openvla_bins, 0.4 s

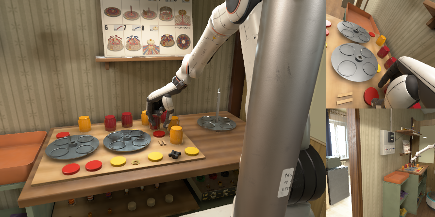R -16 65 978, -1 94 33, -92 -13 36, 19, tips 22 38 177, 22 94 178, 9 62 106, -14 57 94, -30 56 85. Base. Camera 443, 1 -95 -32

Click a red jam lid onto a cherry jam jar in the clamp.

128 135 130 128 128 128 35 128 128 128 128 128 128 128 128 128 128 128 128 128 128 128 128 128 128
